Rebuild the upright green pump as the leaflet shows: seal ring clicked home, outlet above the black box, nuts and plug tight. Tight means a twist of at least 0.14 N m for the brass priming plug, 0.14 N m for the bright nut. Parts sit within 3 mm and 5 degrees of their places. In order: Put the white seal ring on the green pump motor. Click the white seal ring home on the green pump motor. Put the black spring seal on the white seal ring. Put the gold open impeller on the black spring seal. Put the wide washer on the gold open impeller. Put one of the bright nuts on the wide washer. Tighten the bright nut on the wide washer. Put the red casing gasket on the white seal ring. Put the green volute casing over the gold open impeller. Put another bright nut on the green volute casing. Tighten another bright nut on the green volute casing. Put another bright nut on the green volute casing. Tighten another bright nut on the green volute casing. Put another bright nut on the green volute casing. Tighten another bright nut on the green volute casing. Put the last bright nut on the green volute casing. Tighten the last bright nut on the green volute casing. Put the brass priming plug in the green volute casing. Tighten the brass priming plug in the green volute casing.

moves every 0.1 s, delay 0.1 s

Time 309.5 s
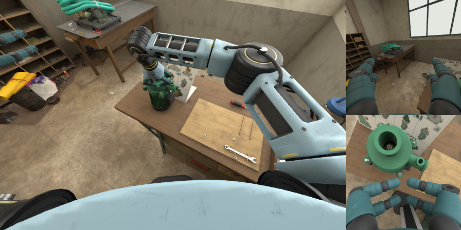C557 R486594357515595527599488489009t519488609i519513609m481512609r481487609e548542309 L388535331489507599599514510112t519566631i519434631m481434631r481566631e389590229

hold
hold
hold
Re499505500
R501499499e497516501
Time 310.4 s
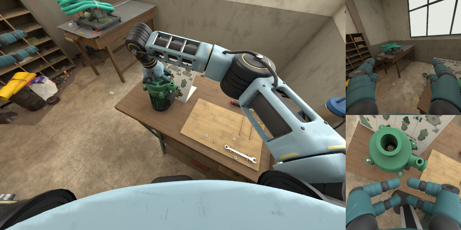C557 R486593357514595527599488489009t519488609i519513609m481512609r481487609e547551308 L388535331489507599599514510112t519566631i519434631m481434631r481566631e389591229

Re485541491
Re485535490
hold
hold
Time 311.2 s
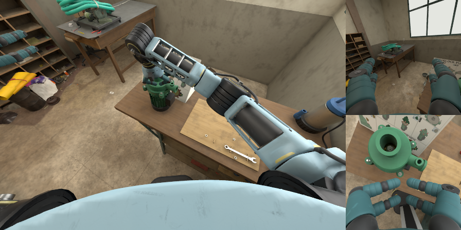C557 R486594357515595527599488489009t519488609i519513609m481512609r481487609e542563306 L388535331489507599599514510112t519566631i519434631m481434631r481566631e389591229

B501503498
B504509493
B507516487
B511523481
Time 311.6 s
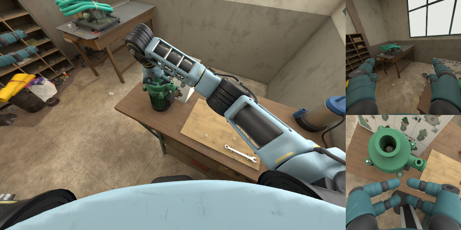C557 R486594357514595527599488489009t519488609i519513609m481512609r481487609e541563306 L388535331489507599598514510112t519566631i519434631m481434631r481566631e388591229

B514530476
B517537471
B520542466
B522547462
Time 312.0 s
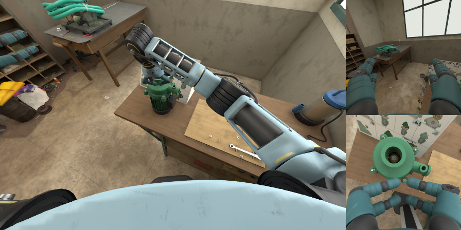C557 R486594357515595527599488489009t519488609i519513609m481512609r481487609e543563306 L388535331489507599599514510112t519566631i519434631m481434631r481566631e391591227

B524551459
B526554456
B528556454
B529558452
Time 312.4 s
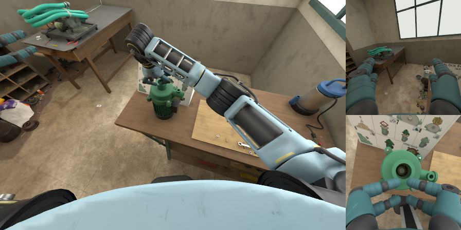C557 R486594357515595527599488489009t519488609i519513609m481512609r481487609e542563306 L388535332489507599599514510112t519566631i519434631m481434631r481566631e389591229

B529559452
B528559452
B528558453
B527556455
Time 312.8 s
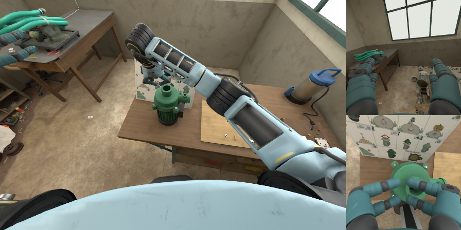C557 R486594357515595527599488489009t519488609i519513609m481512609r481487609e543563306 L388535331489507599599514510112t519566631i519434631m481434631r481566631e389590229

B526553457
B524549460
B521545464
B518540468
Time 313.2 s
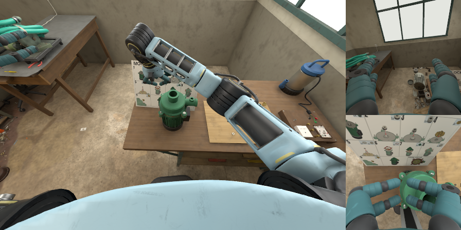C557 R487594357515595527599488489009t519488609i519513609m481512609r481487609e543563305 L388535331489507599599514510112t519566631i519434631m481434631r481566631e389590228

B516534472
B513527478
B509521483
B506514489
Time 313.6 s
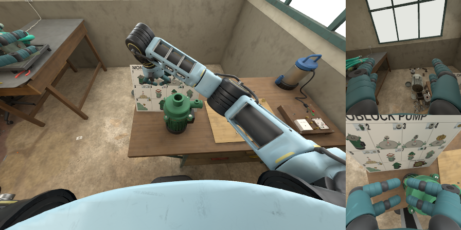C557 R487594356515595527599488489009t519488609i519513609m481512609r481487609e544563305 L388535331489507599599514510112t519566631i519434631m481434631r481566631e391590227

hold
hold
hold
hold
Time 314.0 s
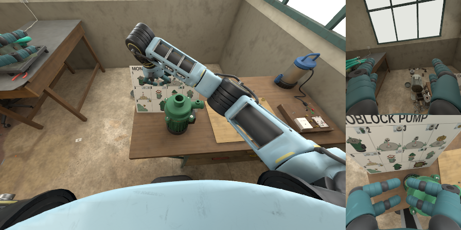C557 R486594357515595527599488489009t519488609i519513609m481512609r481487609e543563306 L388535331489507599599514510112t519566631i519434631m481434631r481566631e389591229

hold
hold
hold
hold
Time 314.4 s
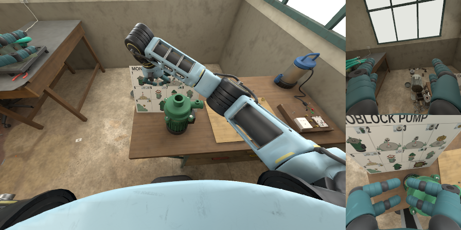C557 R486594357515595527599488489009t519488609i519513609m481512609r481487609e542563306 L388535331489507599599514510112t519566631i519434631m481434631r481566631e389591229

hold
R513492499501506502500t500496500i500503500m500504500r500497500e511495504
R526485499501512504500e525491508
R544484500501522507500r500497500e545489510
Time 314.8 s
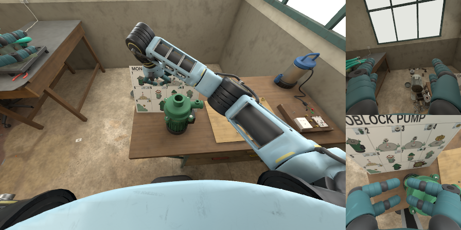C557 R489592357515595527598489484013t519485609i519515609m481515609r481486609e546562307 L388535331489507599599514510112t519566631i519434631m481434631r481566631e389591229

R560487500501529509500e559489509
R571492500501534511500e570489505
R576495500501537511500e572486500
R577497499501539511500e573481494
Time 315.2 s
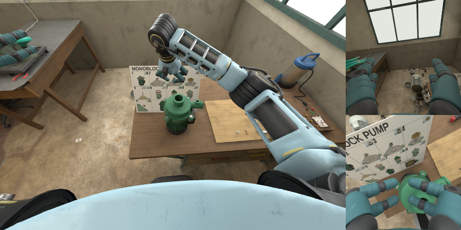C557 R505589357513596525591499458016t519484609i519516609m481516609r481484609e560560309 L388535331489507599599514510112t519566631i519434631m481434631r481566631e389591229

R577498499500540511500e570480488
R577500501500540511500e567483482
R578503503500540511500e559491479
R577507507499541510500
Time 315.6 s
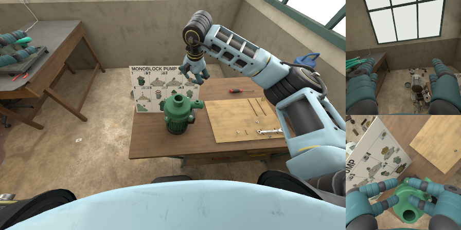C557 R529589357511597522564510424016t519484609i519516609m481516609r481484609e583555306 L388535331489507599599514510112t519566631i519434631m481434631r481566631e389591229

R576511510499541510500
R573517514499541509500
R571521517500541508500
R568527517500541508500
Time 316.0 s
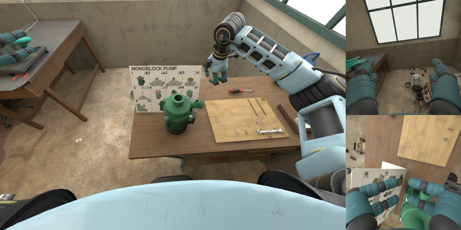C557 R554593361508598516518514403016t519484609i519516609m481516609r481484609e600556297 L388535331489507599599514510112t519566631i519434631m481434631r481566631e388590229

R566531515500542507500
R562536506500543507500
R558540496500543507500
R552543483500543507500
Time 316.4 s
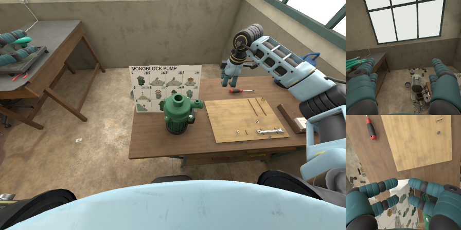C557 R574604364506599512471513405016t519484609i519516609m481516609r481484609e606559290 L388535331489507599599514510112t519566631i519434631m481434631r481566631e388590229

R547545471499543506500
R541546461499542506500
R537546454498542505500
R534546451498541505500
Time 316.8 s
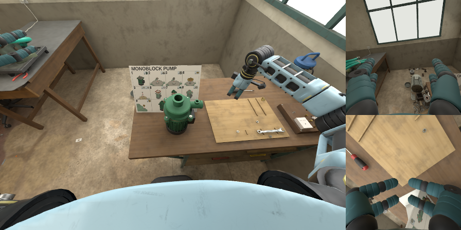C557 R586617356505599509435510424016t519484609i519516609m481516609r481484609e613562282 L388535331489507599599514510112t519566631i519434631m481434631r481566631e388590229

R532546450498540505500
R531547450497540505500
R529549452497541504500
R526551457497540504500
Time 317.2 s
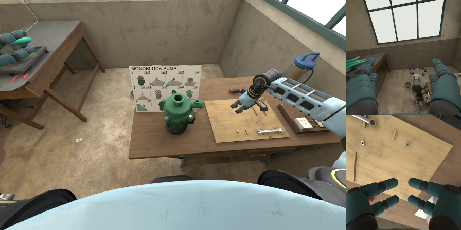C557 R597634339502600505406504465016t519484609i519516609m481516609r481484609e622561266 L388535331489507599599514510112t519566631i519434631m481434631r481566631e388590229

R521552463497539503500
R515549473497534503500
R510545483498529502500
R505537491498523501500
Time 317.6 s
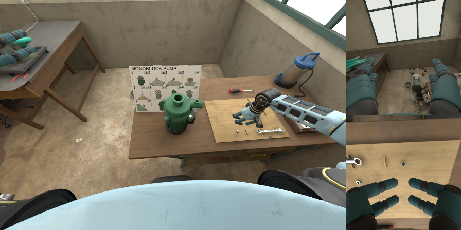C557 R603650330500600501400500503016t519484609i519516609m481516609r481484609e623563263 L388535331489507599599514510112t519566631i519434631m481434631r481566631e388590229

R502528495499517501500
R501517497
R500509498500505500500
hold
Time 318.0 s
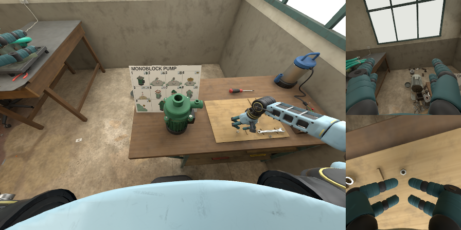C557 R604657328500600500402500518016t519484609i519516609m481516609r481484609e622566264 L388535331489507599599514510112t519566631i519434631m481434631r481566631e388590229

hold
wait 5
R499499500
hold
hold
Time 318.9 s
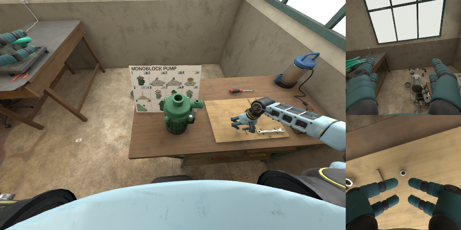C557 R603658329500600500402500519016t519484609i519516609m481516609r481484609e622566264 L388535331489507599599514510112t519566631i519434631m481434631r481566631e388590229

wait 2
R499508498500498500500
R498516498500496500500
R498521498
R499519498
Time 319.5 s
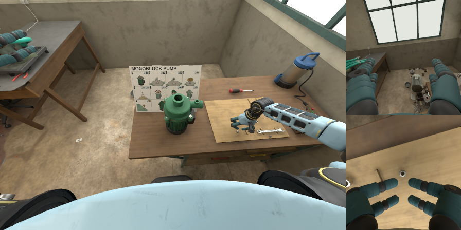C557 R603660329500600500401500517016t519484609i519516609m481516609r481484609e621567264 L388535331489507599599514510112t519566631i519434631m481434631r481566631e388590229

R500516498
R500511498
R500507499
hold
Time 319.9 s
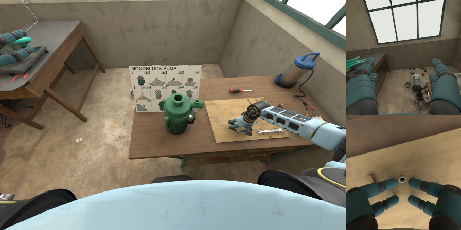C557 R603665328500600500401500515016t519484609i519516609m481516609r481484609e620570265 L388535331489507599599514510112t519566631i519434631m481434631r481566631e388590229

hold
Rt500505500i500495500m500495500r500505500
hold
Rt500505500i500495500m500495500r500505500
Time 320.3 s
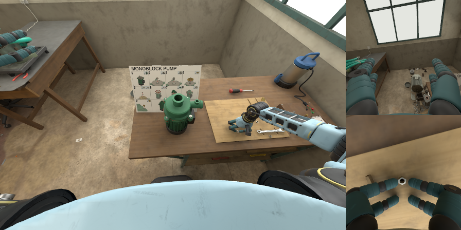C557 R603666328500600500401500515014t519485609i519515609m481515609r481485609e620570266 L388535331489507599599514510112t519566631i519434631m481434631r481566631e388590229

Rt500499500i500500499m500495500r500505500
Rt500499500i500500499m500495500r500505500
Rm500495500r500505500
Rm500495500r500505500
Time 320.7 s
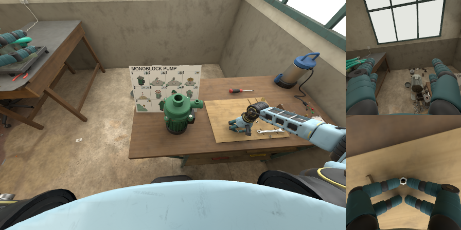C557 R603666328500600500401500515010t519487609i519513609m481508609r481492609e620570266 L388535331489507599599514510112t519566631i519434631m481434631r481566631e388590229

Rt500502499i500498499m500499499r500501499
Rt500503498i500496497m500498497r500502497
hold
Rt500503498i500496498m500497497r500503497
Rt500502499
Rm500498499
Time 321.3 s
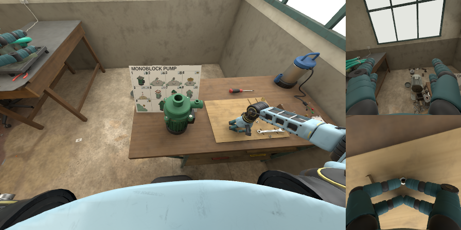C557 R603666328500600500401500515004t519489607i519510607m481506608r481494608e620570266 L388535331489507599599514510112t519566631i519434631m481434631r481566631e388590229

R500500499
R500499499
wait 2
Ri500498499
R500498499t500501500
R500495499m500497499
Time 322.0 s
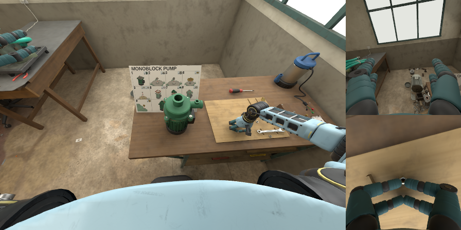C557 R603666328500600500401500515003t519490607i519510607m481506608r481494608e620570266 L388535331489507599599514510112t519566631i519434631m481434631r481566631e388590229

R500491499
R500487500
R500485500t500502499
R500484499
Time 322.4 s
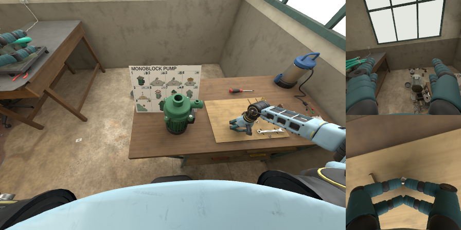C557 R603664328500600500401500515003t519490608i519509607m481506608r481494608e620569265 L388535331489507599599514510112t519566631i519434631m481434631r481566631e388590229

R500485499
Ri500497499m500497498r500503498
R500494499
hold
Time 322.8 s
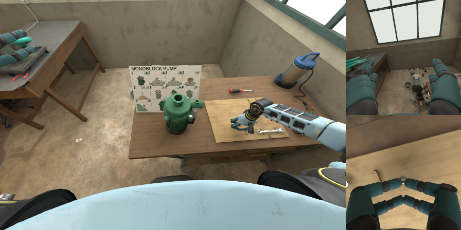C557 R603659328500600500401500515003t519490608i519510608m481506608r481494608e622567264 L388535331489507599599514510112t519566631i519434631m481434631r481566631e388590229

hold
hold
R500492499500498500500
R500483500500496500500
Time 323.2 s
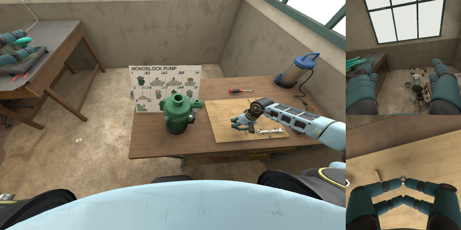C557 R603659328500600500401500515003t519490608i519510608m481506608r481494608e622566264 L388535331489507599599514510112t519566631i519434631m481434631r481566631e388590229

R498469503500493500500
R494457508500490500500
R489450516500488500500
R484448524500486500500
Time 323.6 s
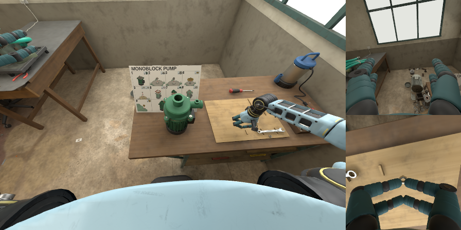C557 R602649330500600500400500507003t519490608i519510608m481506608r481494608e623563263 L388535331489507599599514510112t519566631i519434631m481434631r481566631e388590229

R480449531500486500500
R477451536500486500500
R474454539499486500500
R473456541500486500500
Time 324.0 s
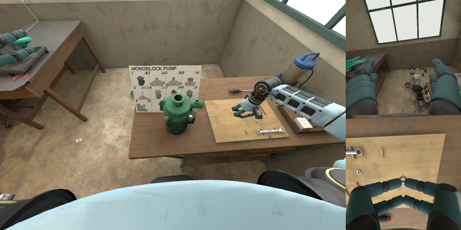C557 R597635338500600500400500494003t519490608i519509608m481506608r481494608e621563267 L388535331489507599599514510112t519566631i519434631m481434631r481566631e388590229

R472457542500486500500
R472457542500486500500
R470456540500486500500
R467456536500485500500
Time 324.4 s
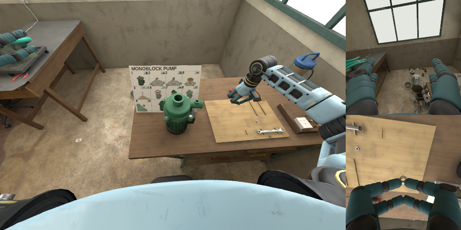C557 R589621352499600500402499479003t519490608i519510608m481506608r481494608e614565279 L388535331489507599599514510112t519566631i519434631m481434631r481566631e388590229

R462456529501485499500
R457457522501484499500
R453458511501484499500
R449460502501484500500
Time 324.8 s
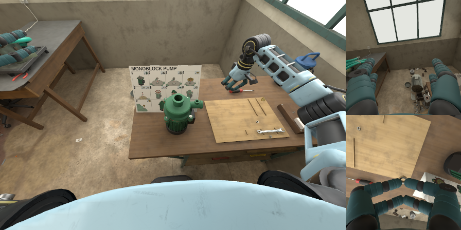C557 R576606363500600500408500461003t519490608i519510608m481506608r481494608e602561293 L388535331489507599599514510112t519566631i519434631m481434631r481566631e388590229

R447464491500485500500
R445468484500485500500e485485513
R443473480500485500500e485482513
R442477480500486500500e484478513
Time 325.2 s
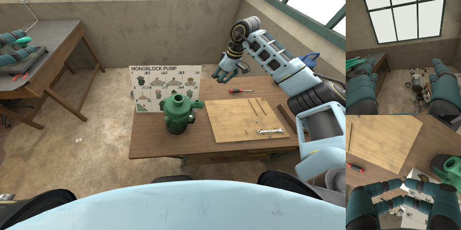C557 R559595361500600500416501446003t519490608i519510608m481506608r481494608e597557298 L388535331489507599599514510112t519566631i519434631m481434631r481566631e388591229

R440482481500486501500e479481515
R438486483499486501500e472483517
R437490486499486501500e468483517
R436493489500486501500e463487517
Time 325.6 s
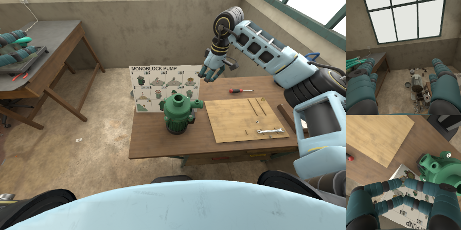C557 R539589356500600500425501434003t519490608i519510608m481506608r481494608e590551303 L388535331489507599599514510112t519566631i519434631m481434631r481566631e388590229

R436496491500486501500
R435498493500486501500
R435501494500486500500
R435503495500486500500
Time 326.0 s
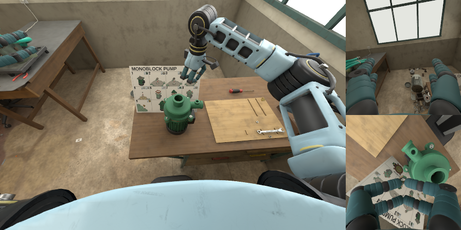C557 R519589354500600500436500423003t519490608i519510608m481506608r481494608e576549308 L388535331489507599599514510112t519566631i519434631m481434631r481566631e389591229

R436508495501486501500
R438514495501487501500
R446524495501489501500
R455534496501491501500
